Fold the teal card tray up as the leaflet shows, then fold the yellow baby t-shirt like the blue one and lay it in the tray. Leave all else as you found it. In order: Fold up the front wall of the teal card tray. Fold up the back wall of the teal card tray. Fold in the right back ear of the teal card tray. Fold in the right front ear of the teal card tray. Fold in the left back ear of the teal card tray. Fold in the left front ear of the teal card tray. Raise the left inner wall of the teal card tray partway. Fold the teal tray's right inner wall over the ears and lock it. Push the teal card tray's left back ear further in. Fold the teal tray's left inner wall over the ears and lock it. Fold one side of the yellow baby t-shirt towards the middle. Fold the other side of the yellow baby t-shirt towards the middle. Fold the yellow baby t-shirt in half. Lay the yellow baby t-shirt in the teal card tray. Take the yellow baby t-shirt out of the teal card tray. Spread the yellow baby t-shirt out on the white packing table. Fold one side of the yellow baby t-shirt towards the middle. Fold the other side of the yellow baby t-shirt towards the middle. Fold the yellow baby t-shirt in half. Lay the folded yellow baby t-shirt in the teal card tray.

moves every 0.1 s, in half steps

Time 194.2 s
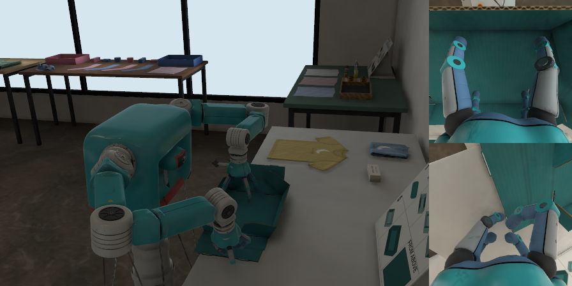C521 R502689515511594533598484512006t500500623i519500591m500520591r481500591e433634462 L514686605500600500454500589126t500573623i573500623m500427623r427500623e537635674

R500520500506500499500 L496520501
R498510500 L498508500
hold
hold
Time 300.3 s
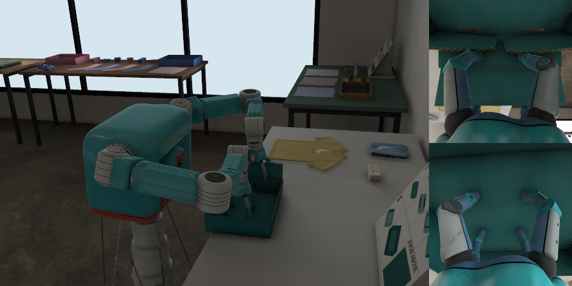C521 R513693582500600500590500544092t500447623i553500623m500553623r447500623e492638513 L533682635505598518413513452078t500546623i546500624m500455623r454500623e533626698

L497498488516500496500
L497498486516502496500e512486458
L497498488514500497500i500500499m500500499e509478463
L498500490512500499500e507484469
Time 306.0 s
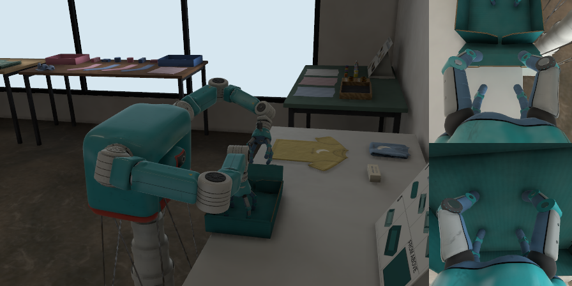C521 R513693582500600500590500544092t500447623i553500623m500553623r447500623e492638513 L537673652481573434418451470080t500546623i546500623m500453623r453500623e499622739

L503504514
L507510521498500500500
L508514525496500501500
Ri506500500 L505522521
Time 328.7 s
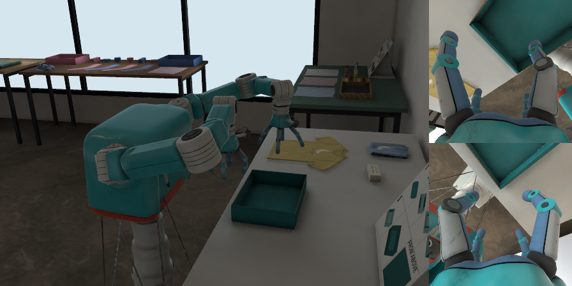C521 R503647571500600500480500402092t500447623i553500623m500553623r448500624e484602502 L556651633500600501472501404123t500568625i586500616m500431624r416500617e530609699

Lt500507498i513500492
Li508500494r491500493
hold
Rt500499501i502500500m500501501r497500500
Rt500494501i513500499m500506501r486500499 Li501500499
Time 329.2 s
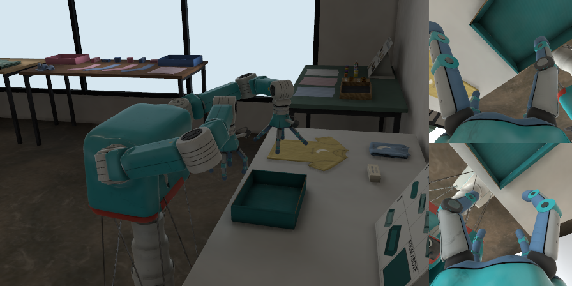C521 R503647571500600500480500402093t500447623i554500623m500553623r447500624e484602502 L556651633500600501472501404126t500573623i596500609m500428623r404500609e530609699

Rt500487501i526500496m500513501r474500496
Rt500485500i535500489m500516500r465500489
Rt500487499i530500486m500514499r469500486
Rt500492499r482500489
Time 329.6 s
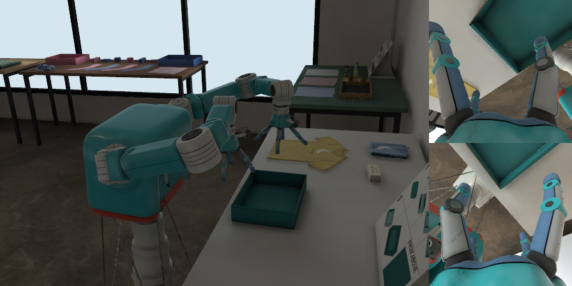C521 R503647571500600500480500402126t500431624i588500615m500570623r412500615e484602502 L556651633500600501472501404126t500573623i595500610m500428623r404500609e530609699

Ri508500493r491500493
hold
hold
B500500501
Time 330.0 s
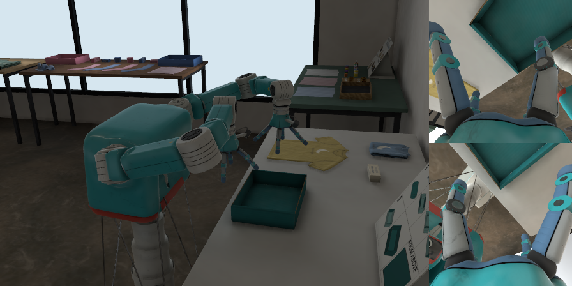C521 R503647571500600500480500402126t500427623i595500609m500573623r404500608e484602502 L556651633500600501472501404126t500573623i595500610m500428623r404500609e530609699

Ri500500501 B500500506
B500500513
Ri500500501 B500500521
R497496503 B500501527
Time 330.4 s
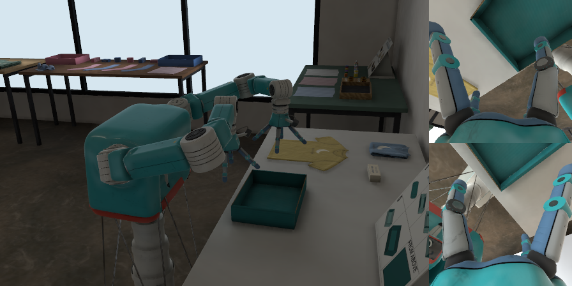C521 R504647573500600500483500401126t500427623i596500609m500573623r404500608e487602504 L555651636499600501475501403126t500573623i595500610m500428623r404500609e527609701

B500502533
Ri501500499 L499498502 B500503539
B500504544
Ri502500498 B500506549
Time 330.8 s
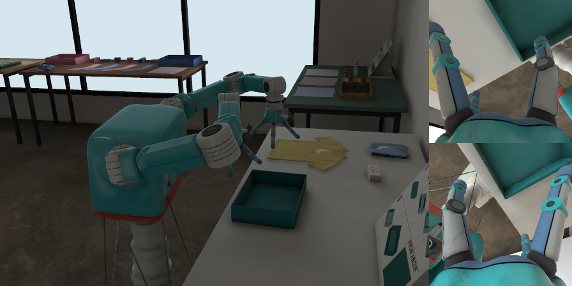C521 R507647581500600500494500400126t500427623i595500610m500573623r404500608e498602510 L550651649500600501486501401126t500573623i595500610m500428623r404500609e516609711

B500508554
R500498502 B500509558
B500511562
B501514567
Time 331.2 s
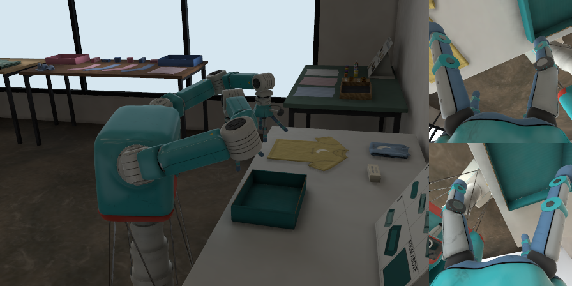C521 R510647592500600500509500400126t500427623i595500610m500573623r404500608e514602522 L543651665499600501501501400126t500573623i595500610m500428623r404500609e497609723

L499498502 B501516572
B502518573
B503521578
R499498502500498500500 B505524578
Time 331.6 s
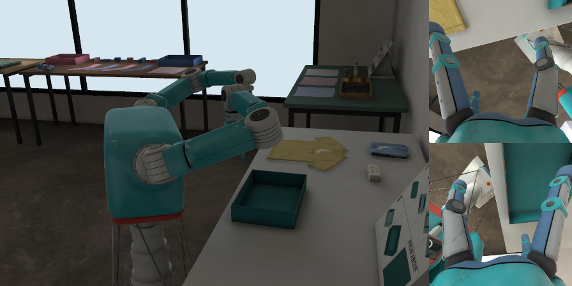C521 R511647611500600500535500406126t500427623i595500610m500573623r404500608e532602542 L524651691499600501527501404126t500573623i595500610m500428623r404500609e467609734

B505527572
B505530568
B504533567
B503536569
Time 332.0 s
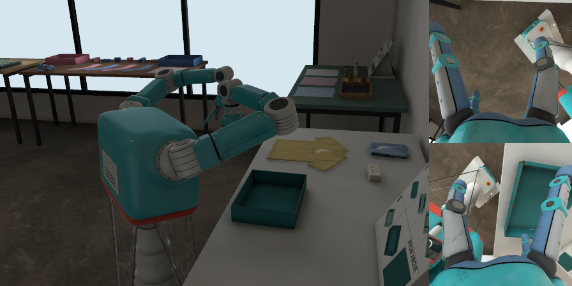C521 R510647631500600500558500419126t500427623i595500610m500573623r404500608e547602569 L502651711499600501551501414126t500573623i595500610m500428623r404500609e436609738

B503539567
B503542563
B503545561
B503548559
